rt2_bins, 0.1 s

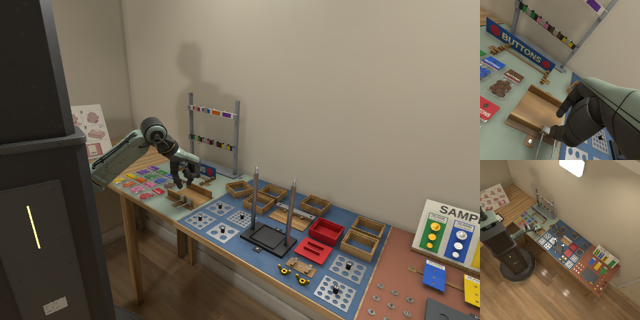R 8 -459 92, 0 1 -100, 12 -99 -1, 9, tips 19 36 148, 21 76 150, 8 52 89, -13 48 80. Base. Camera -827 -32 552, 72 -60 -36, -63 -78 4

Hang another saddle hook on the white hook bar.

0 128 129 118 128 128 128 236 128 128 128 128 128 128 128 128 128 128 128 128 128 128 128
